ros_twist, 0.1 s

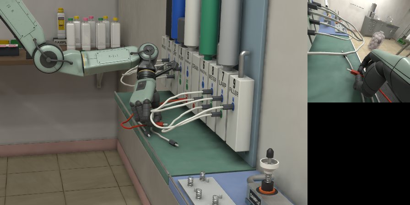R 624 -185 24, 23 -20 -95, -66 -75 0, 1, tips 22 41 128, 25 69 131, 8 53 78, -13 51 69. Camera 159 -1747 552, 27 93 -26, 96 -28 2

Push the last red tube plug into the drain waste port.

twist: {linear: {x: 0.068, y: 0.036, z: -0.014}, angular: {x: -0.07, y: -0.15, z: 0.32}}
gripper: {position: 0.000}
thumb: {thumb_x: 0.000, thumb_y: 0.000, thumb_z: 0.000}
index: {index_x: 0.000, index_y: 0.000, index_z: 0.000}
middle: {middle_x: 0.000, middle_y: 0.000, middle_z: 0.000}
ring: {ring_x: 0.000, ring_y: 0.000, ring_z: 0.000}
